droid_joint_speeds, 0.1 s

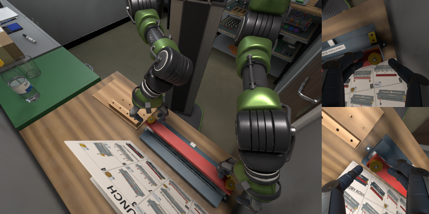R joints -35 9 88 -38 -101 -88, 471 -23 129, -2 4 -100, -44 90 4, 51, tips 0 -36 145, 12 33 147, -12 33 147. L joints 1 14 82 -26 -68 -135, 598 269 129, -4 -3 -100, 74 68 -5, 52, tips 0 36 145, 12 -33 147, -12 -33 147. Torso joints 811. Base. Camera 733 97 604, -55 -17 -82, -33 95 2

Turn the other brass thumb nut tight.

[0.00, 0.00, -0.01, 0.00, 0.00, 0.00, 0.61, 0.000, 0.000, 0.000, 0.000, 0.000, 0.000, 0.000, 0.000, 0.000, 0.00, 0.01, -0.01, 0.00, 0.00, 0.00, 0.62, 0.000, 0.000, 0.000, 0.000, 0.000, 0.000, 0.000, 0.000, 0.000, 0.000, 0.000, 0.000, 0.00]
